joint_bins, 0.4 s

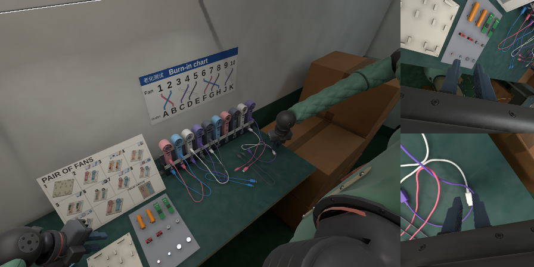R joints 85 69 -122 127 -125 64 -82, 539 -375 53, 12 -7 -99, -49 -87 0, 18. L joints 109 104 -119 126 -75 66 -147, 487 513 255, 14 -48 -87, 24 -83 50, 24. Torso joints 795. Base. Camera 122 372 842, 64 -40 -66, -57 -82 -5

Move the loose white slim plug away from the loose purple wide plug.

126 127 128 127 127 127 131 42 128 128 128 128 128 128 128 56 128 128 128 128
